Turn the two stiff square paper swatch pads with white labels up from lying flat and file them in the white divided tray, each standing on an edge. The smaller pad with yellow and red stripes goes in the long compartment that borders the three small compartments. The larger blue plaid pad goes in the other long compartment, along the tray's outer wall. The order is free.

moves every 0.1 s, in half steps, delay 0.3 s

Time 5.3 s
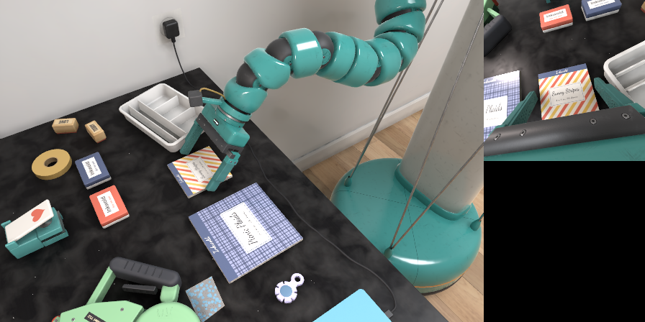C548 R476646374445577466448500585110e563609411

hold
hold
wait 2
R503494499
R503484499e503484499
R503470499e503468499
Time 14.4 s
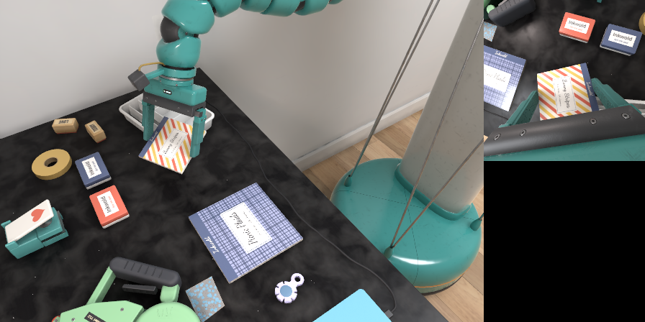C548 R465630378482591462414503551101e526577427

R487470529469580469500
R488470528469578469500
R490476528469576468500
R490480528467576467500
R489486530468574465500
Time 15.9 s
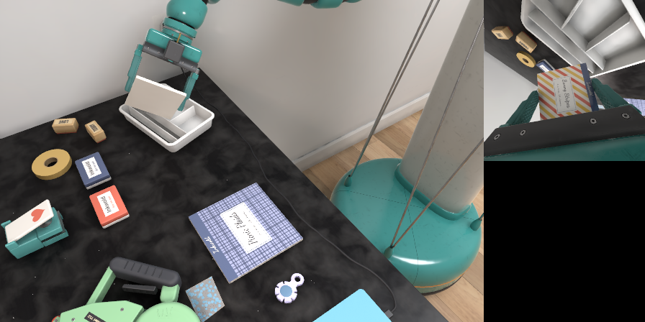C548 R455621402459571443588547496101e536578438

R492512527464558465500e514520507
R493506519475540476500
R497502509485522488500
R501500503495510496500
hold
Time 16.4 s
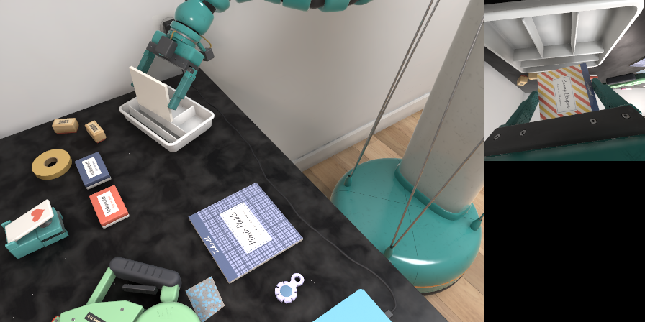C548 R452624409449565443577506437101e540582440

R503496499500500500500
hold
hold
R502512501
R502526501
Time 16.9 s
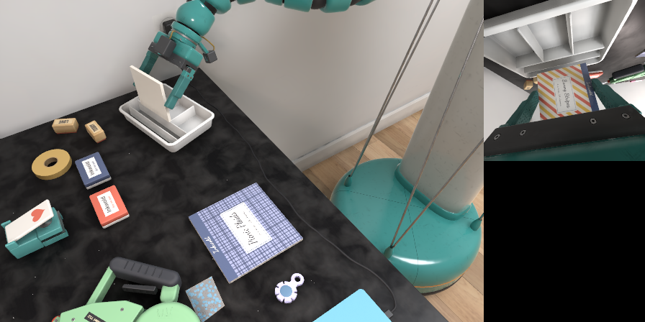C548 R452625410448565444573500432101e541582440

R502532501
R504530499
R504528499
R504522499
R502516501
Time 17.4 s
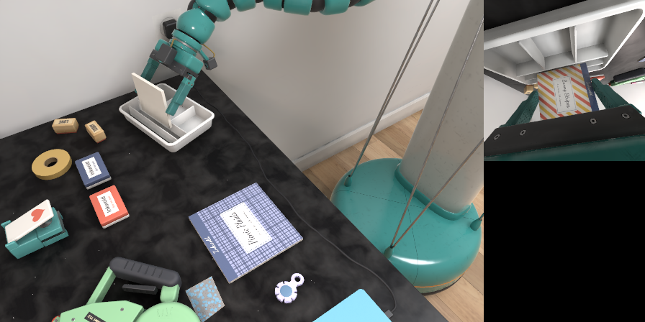C548 R451630410448565444573500432101e541585442

R502510501
R502504501
R503500499
hold
R503498499
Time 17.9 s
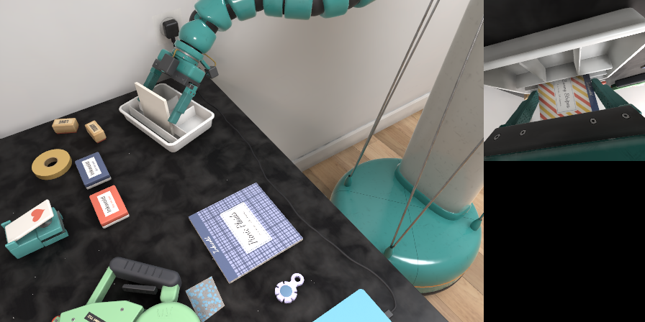C548 R452636410448565444573500432101e541588444

hold
R503498499500500500510
hold
hold
hold
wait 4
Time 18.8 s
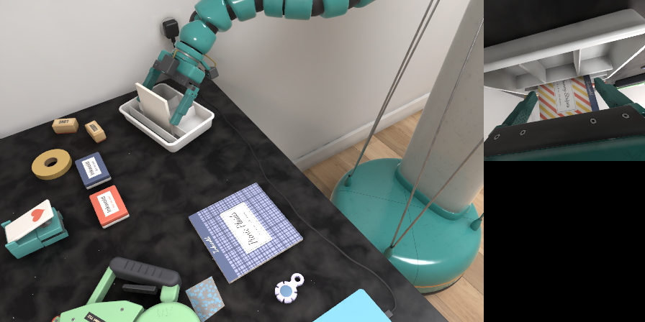C548 R452636410448565444573500432110e541588444

R514482514
R530464528499498502460
R543452533504494506460
R554454526510488512460
R559468502525472524500
R565484475538454537500
R568494453546442549460
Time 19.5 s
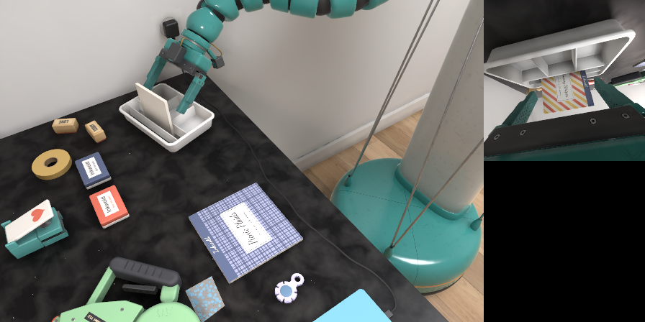C548 R457630415448564444574502433110e546586441

R572496443552436555460
R574496438555432558477
R570496436555432560500
R563496438553432560500
R557498438553432558500e531538537
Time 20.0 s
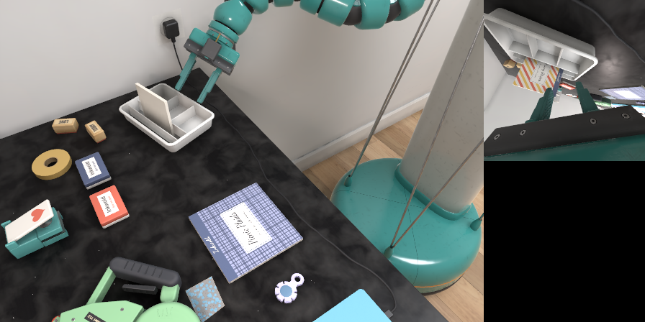C548 R471625410448564444585542468044e562591436

R547498434553432558500e512534543
R538498435553432560500
R528498434553432560500
R520498433553432560500
R516500433553434558500
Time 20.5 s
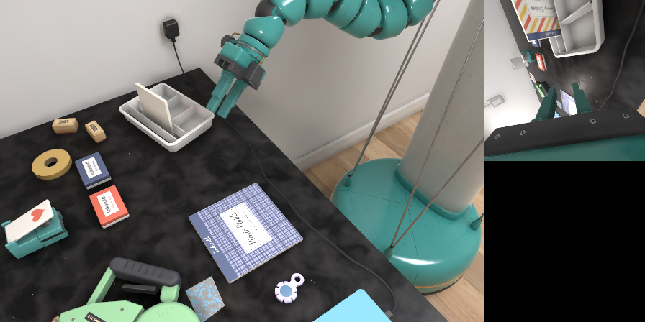C548 R488624392448565444540576551031e572601443

R513502435553434558500
R510502431554434556500
R510504431557434555500
R512512432559434554500
R510514431560436552500
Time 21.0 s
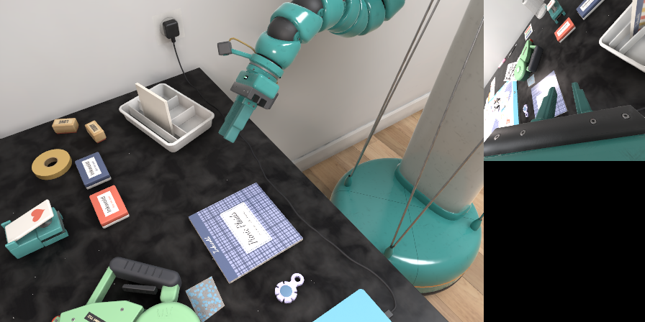C548 R493625375448565444461540583031e563601449

R511518429563436550500
R511522429564438551500
R511524429567440550500
R511522429567440550500
R511522436562446546500
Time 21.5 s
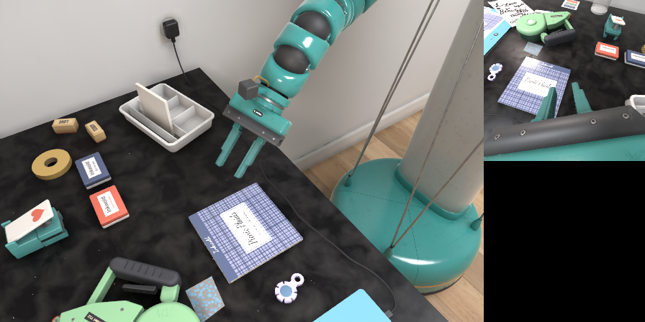C548 R494629356448569449416470546031e551593439

R511518447554454539500
R510512465537470526500
R508508484520484514500
R504504495508494507500
hold
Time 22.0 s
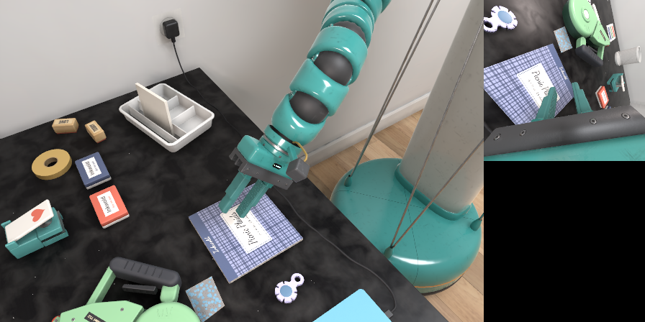C548 R495635339442571461433431474031e555586415

R504500499500500500500
hold
R503498499
R503506499
R503518499
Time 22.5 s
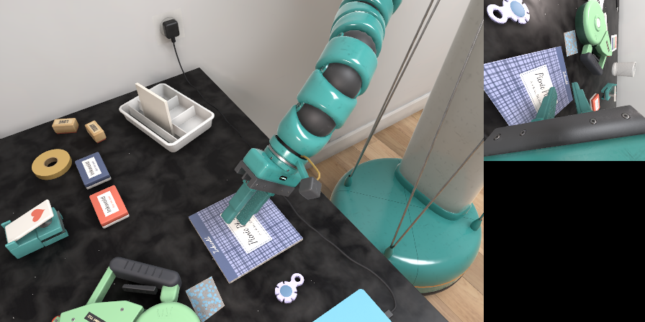C548 R496636337440571463440429463031e557585411

R502528501
R502530501
R510524508
R529510519
R547506530
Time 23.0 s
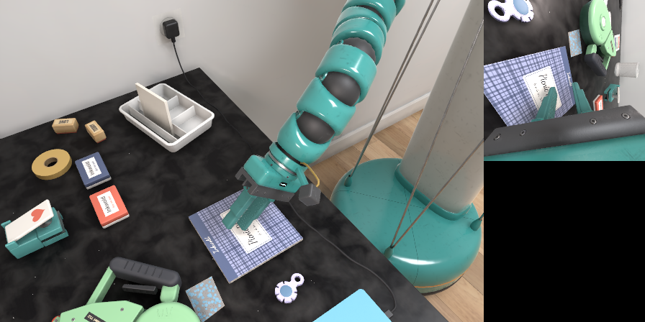C548 R496640336440571463440429463031e558587410

R553508534
R557508538
R558508538
R559508536e508508543
R559508536
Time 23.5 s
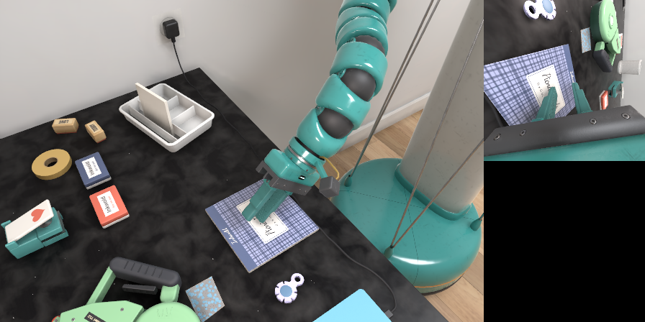C548 R506642342439570463440429463030e560591418

R559508536
R559508536
R550508533
R537506522
R519508513
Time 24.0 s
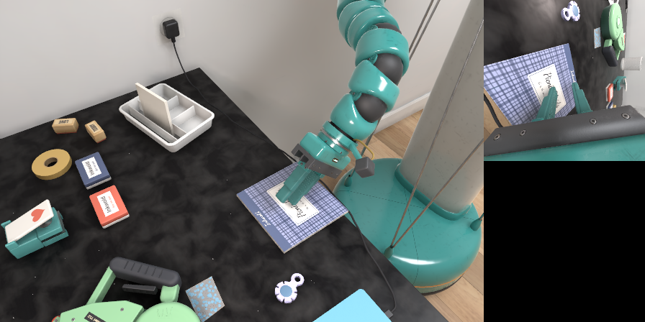C548 R521642352439570463440429463029e563594430

hold
hold
hold
R511490506495498507500
R517478511489494517500
R533478521483494528500
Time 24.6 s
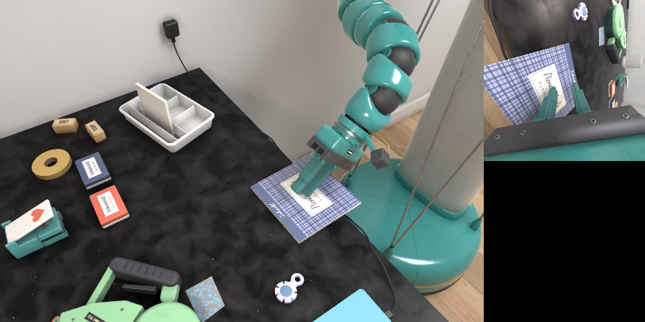C548 R527642356439570463440429463029e565595435

R548486532477498534500
R561494542473500539500
R570492542472500543500e563564555
R568496542472500543500e573572550
R560508541475502540500e567564539
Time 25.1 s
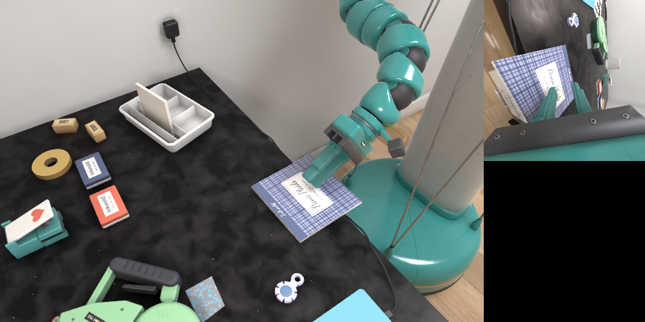C548 R533638360429553454455415471031e569599444

R547522530477500534500
R531538515481500529500
R517542506486500520500
R509532503493500512500
R504516501
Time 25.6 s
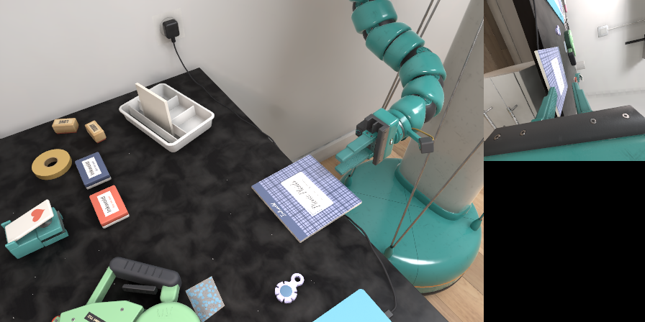C548 R548639370418517446486401491031e585615455

R502506501499502502500
R502502501
hold
R502500501501500498500
R499500497
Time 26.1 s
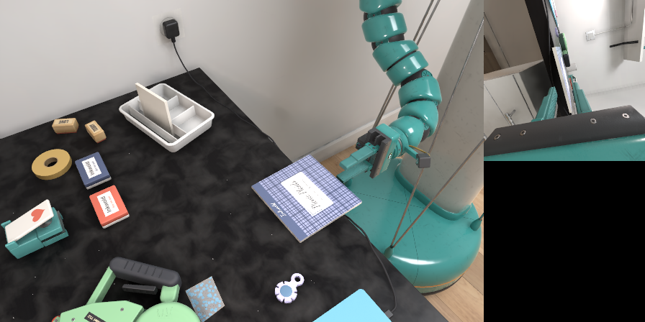C548 R551647371417500445500400500031e590620453

R488500491
R478500484
R469500480
R468500478
R476500483
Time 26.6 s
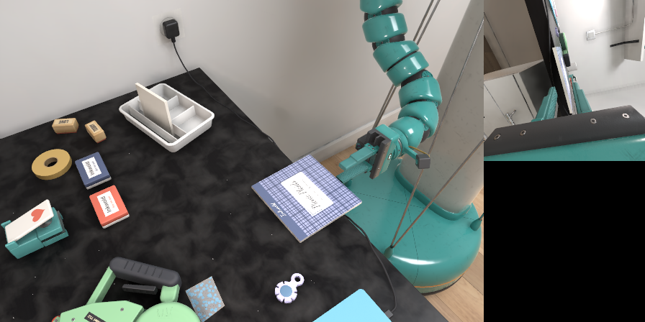C548 R550647370417500445500400500031e590620452

R487500489
R493498495
R499498497
hold
R503500499500500500470
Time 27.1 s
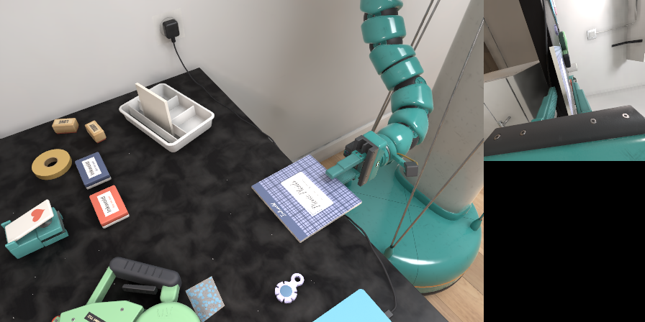C548 R543647366416500445500400500031e587619448

hold
hold
hold
hold
hold
hold
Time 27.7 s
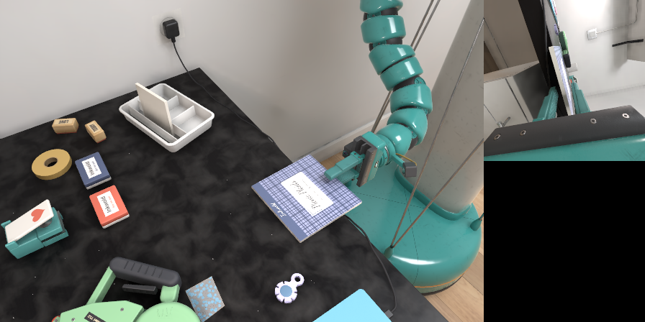C548 R542647366416500445500400500016e587619448

hold
R501476498
R494454498503500499500
R479436499506498494500
R465428498510498489500
R458436499514498484500e434442517
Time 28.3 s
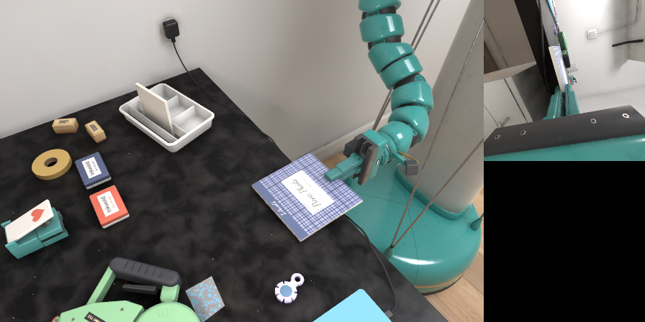C548 R542644365417501445499400499006e586619449

R456452503518496481500e434438517
R456464503518494479500
R456464503518494479500
R454464503521496478500
R454464504521496478500
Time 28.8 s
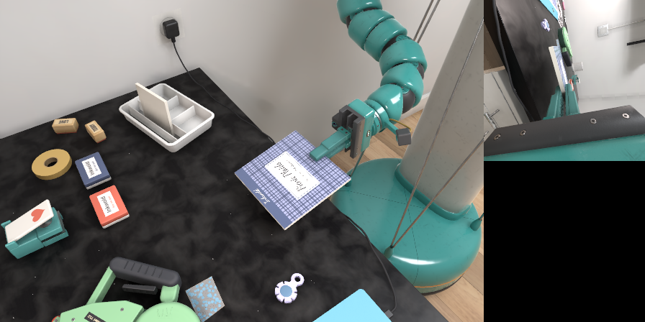C548 R533630366420522445483402486006e572606454

R454464504518496479500
R452464508519496477500
R446460508525494473500
R438458512529494468500e437438481
R436460513529494466500e433444469
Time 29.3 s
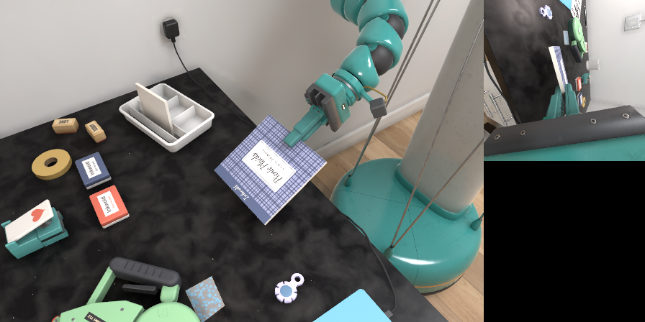C548 R521621368429549449463413468006e561591456

R437460509529494466500
R438462512532494465500e422426450
R438464513532494465500e424420447
R440462514529494466500e436426436
R444466514528494470500
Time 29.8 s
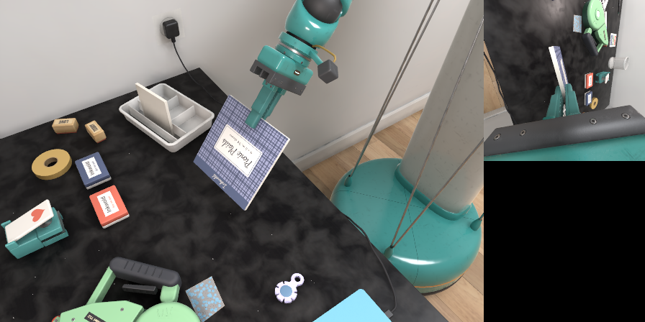C548 R504611371453580462442440445006e544575449

R450472514524496475500
R451478516523498478500
R449480522520498480500
R439486539519498483500
R424492555515498488500
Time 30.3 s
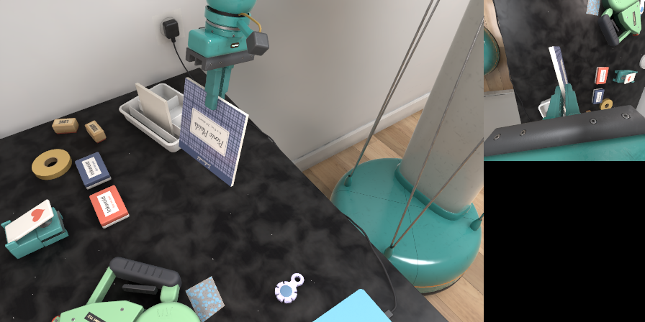C548 R488603375482597482433474431006e527557434

R419500571e476458472
R419504575e472464490
R421504578e467464497
R425506577503500503500e457458495
R432506571e453464506
